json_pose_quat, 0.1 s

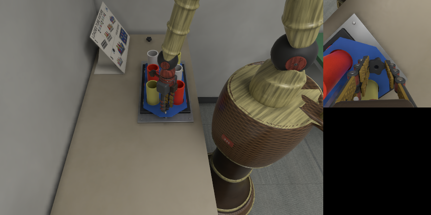R 289 -317 105, 0 0 -100, 95 32 0, 36. Base. Camera 700 205 895, -38 -51 -77, -81 59 1
{"arm": {"position": [0.289, -0.317, 0.105], "rotation": [0.001, 0.584, 0.812, 0.002], "gripper": 0.036}, "base": [0.000, 0.000, 0.000]}

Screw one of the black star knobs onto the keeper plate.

{"arm": {"position": [0.289, -0.317, 0.099], "rotation": [0.000, 0.584, 0.812, 0.002], "gripper": 0.026}}
